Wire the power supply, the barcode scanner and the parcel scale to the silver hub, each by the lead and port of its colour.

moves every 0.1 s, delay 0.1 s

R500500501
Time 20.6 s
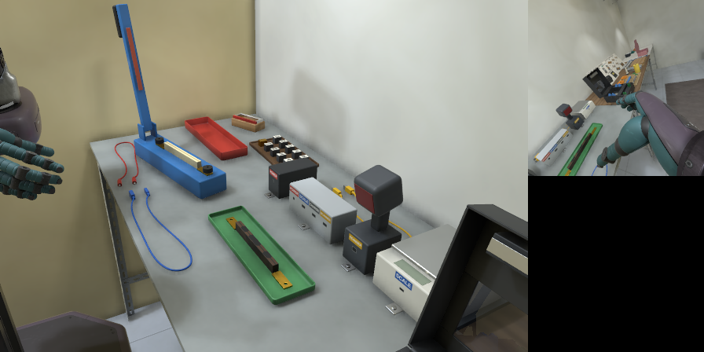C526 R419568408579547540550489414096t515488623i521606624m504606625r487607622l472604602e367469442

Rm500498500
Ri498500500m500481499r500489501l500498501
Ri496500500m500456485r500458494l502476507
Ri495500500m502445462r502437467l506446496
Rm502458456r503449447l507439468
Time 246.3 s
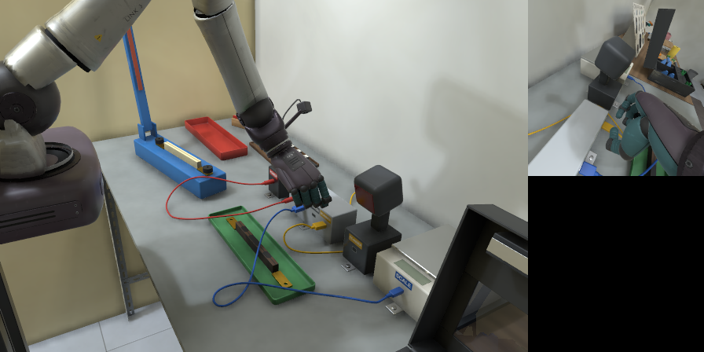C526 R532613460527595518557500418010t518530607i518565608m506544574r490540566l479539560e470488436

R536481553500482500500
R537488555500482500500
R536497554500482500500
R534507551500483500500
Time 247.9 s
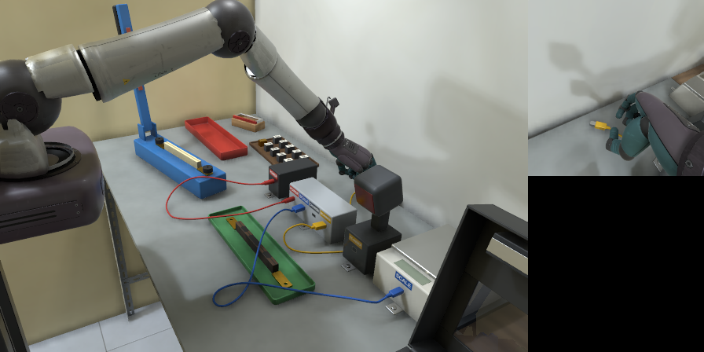C526 R564629509512595528591501459010t518530607i518565608m506544574r490540566l479539560e485525448

hold
hold
hold
hold
R503507503500499499500
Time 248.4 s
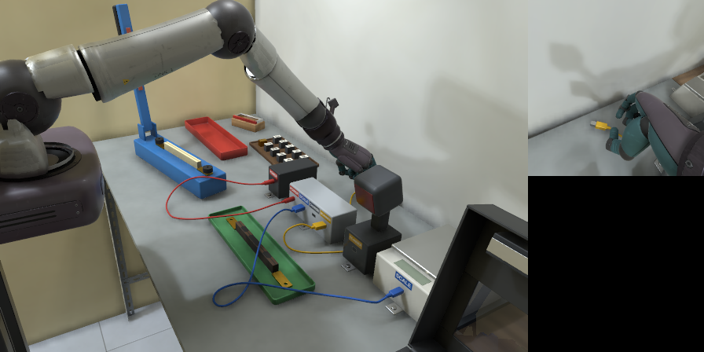C526 R564629509513595528592500460010t518530607i518565608m506544574r490540566l479539560e485525448

R508514507500498498500
R512520510500497498500
R512521510500497497500
R508519506
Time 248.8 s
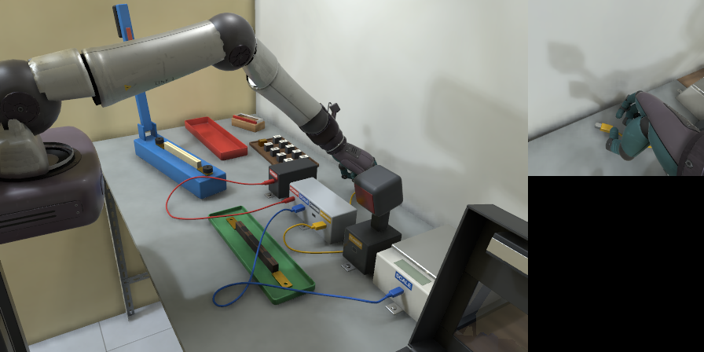C526 R568634513514595528593498462010t518530607i518565608m506544574r490540566l479539560e485533450

R503517503
R500511500
R498505499500500500500
R495502498
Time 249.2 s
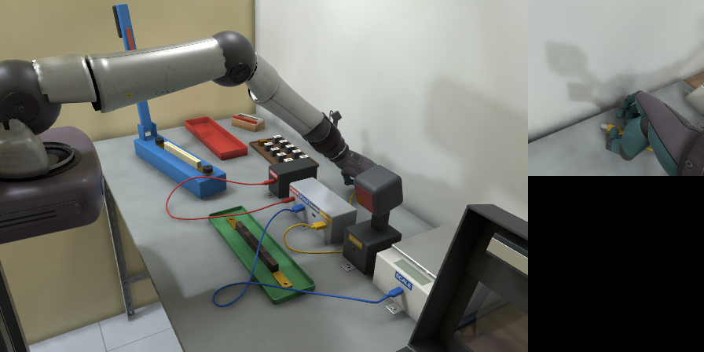C526 R569638514515595528593497463009t518530606i518565608m506544574r490540566l479539560e485538451

R493502499500500501500
R491502500t499499501
R491502500t499498501
R491503500501500501500
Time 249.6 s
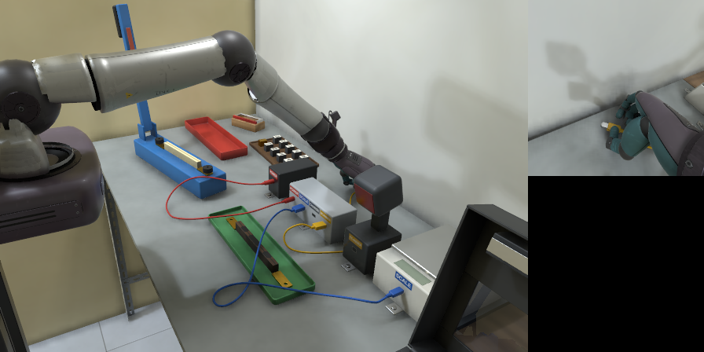C526 R567639514514595528593498463008t518532605i518565608m506544574r490540566l479539560e485538452

R492503499t499497502
R493504499t499497502
R494504499500500501500
R494504499
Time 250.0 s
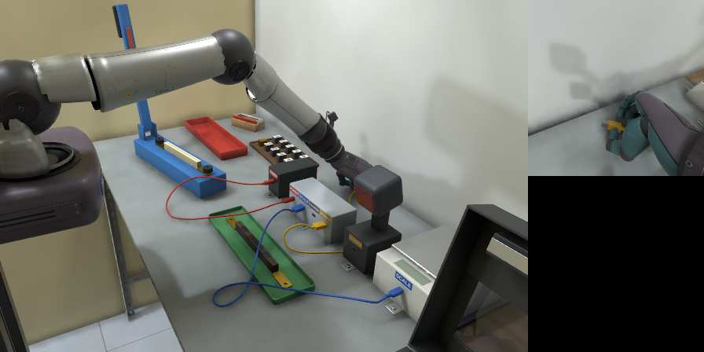C526 R566640515513595528593499463011t517528607i518565608m506544574r490540566l479539560e485537452

R494503499500500501500t500501499
R494503499
R495503499
R496503499
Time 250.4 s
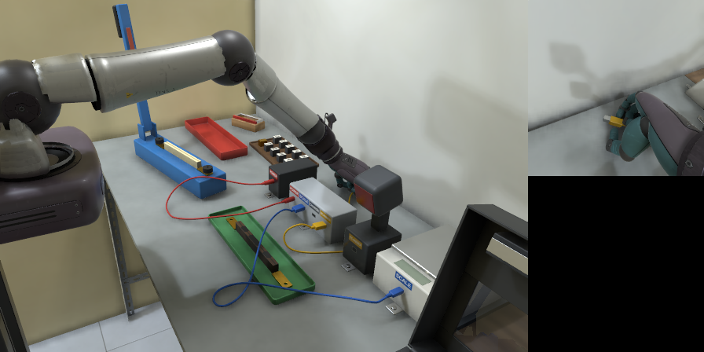C526 R564641515512595528593500463011t517529606i518565608m506544574r490540566l479539560e485538452

R496503499
R497501499501500500500
R497500498
hold
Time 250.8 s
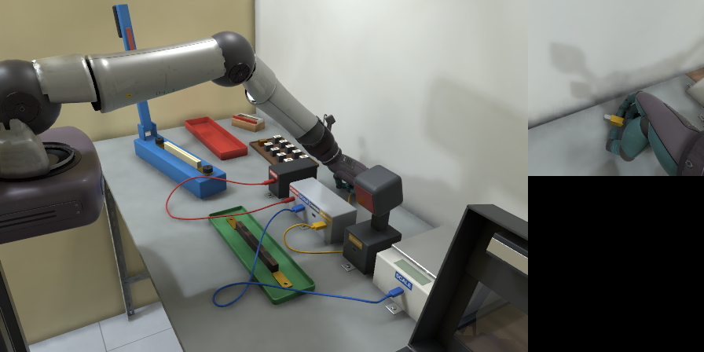C526 R564642515512595529593500463010t517529606i518565608m506544574r490540566l479539560e485538452

hold
R498499498500500500500t500501500
hold
hold
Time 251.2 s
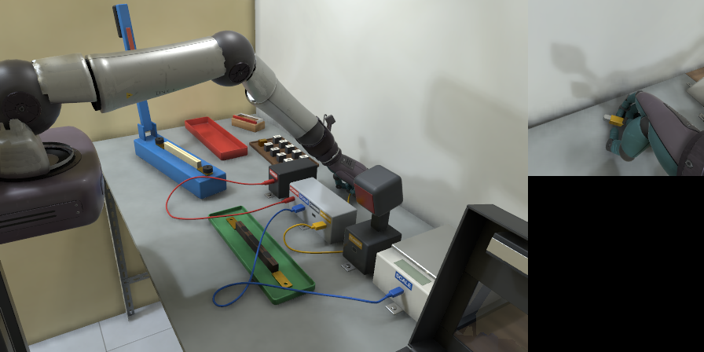C526 R564642515511595529593500463010t517530606i518565608m506544574r490540566l479539560e485538452

hold
R499495498
R499489499e496505508
R498485499499498497500e494498508
R496485500498496493500
